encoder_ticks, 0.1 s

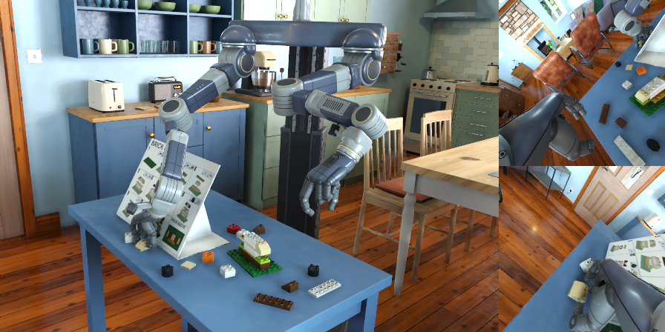R joints 24 56 -101 36 50 -85 143, 501 -340 10, 0 0 -100, -42 -91 0, 27, tips 16 18 106, 16 76 108, 6 44 74, -10 40 66, -22 38 59. L joints -31 75 93 82 -39 -90 -98, 562 199 242, 0 1 -100, -71 71 0, 46, tips 15 -16 124, 24 -77 125, 7 -77 125, -10 -41 66, -21 -39 60. Torso joints 665. Base. Camera 1590 371 641, -91 -31 -28, -34 94 3
2324,2682,894,2454,2622,1085,3674,27,16,18,106,16,76,108,6,44,74,-10,40,66,-22,38,59,1692,2905,3104,2981,1602,1024,929,46,15,-16,124,24,-77,125,7,-77,125,-10,-41,66,-21,-39,60,665,0,0,2048

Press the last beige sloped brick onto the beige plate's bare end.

2314,2676,898,2436,2622,1095,3671,26,16,18,106,16,76,107,6,43,74,-10,40,66,-21,39,59,1692,2905,3104,2981,1602,1024,929,46,15,-16,124,24,-78,125,7,-77,125,-10,-40,65,-22,-39,59,665,0,0,2048
